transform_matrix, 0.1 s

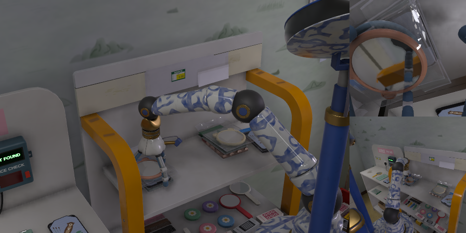R 544 287 47, 1 -1 -100, -55 84 -1, 136, tips 0 -77 147, 66 38 147, -65 38 147. Base. Camera -607 900 950, 75 -46 -47, -53 -85 -2
matrix: -0.838 -0.546 0.014 0.544 -0.546 0.838 -0.008 0.287 -0.007 -0.015 -1.000 0.047; gripper: 0.136; thumb: 0.000 -0.077 0.147; index: 0.066 0.038 0.147; middle: -0.065 0.038 0.147
base: 0.000 0.000 0.000

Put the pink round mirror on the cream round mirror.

gripper: 0.124; thumb: 0.000 -0.076 0.146; index: 0.058 0.034 0.147; middle: -0.060 0.035 0.147
